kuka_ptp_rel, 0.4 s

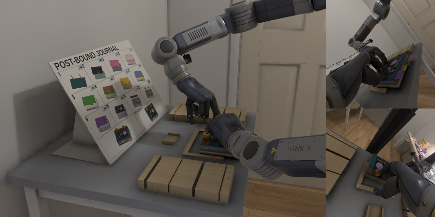R joints 7 74 -97 48 113 -96 -128, 446 -34 56, -1 2 -100, -98 19 1, 45, tips 15 19 124, 19 82 126, 6 76 125, -10 40 66, -22 39 59. L joints 88 49 -137 99 -6 24 36, 373 52 50, 37 -61 -70, -37 60 -71, 5, tips 14 -40 122, 23 -61 125, 6 -60 125, -10 -40 66, -21 -39 60. Torso joints 601. Base. Camera 281 812 414, 30 -89 -34, -95 -31 -3

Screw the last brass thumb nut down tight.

R: PTP_REL {A1 -0.52, A2 -0.05, A3 0.06, A4 -0.69, A5 0.04, A6 -0.12, A7 -0.13}
R: GRIP(33.0)
R: SET_index({index_x 2.2, index_y -4.9, index_z -0.3})
L: PTP_REL {A1 -0.18, A2 0.08, A3 0.21, A4 -0.31, A5 0.10, A6 0.32, A7 0.19}
L: GRIP(20.8)
L: SET_thumb({thumb_x 0.8, thumb_y 6.7, thumb_z 1.5})
SET_base({forward -0.1, left -0.4, turn_left -0.07})
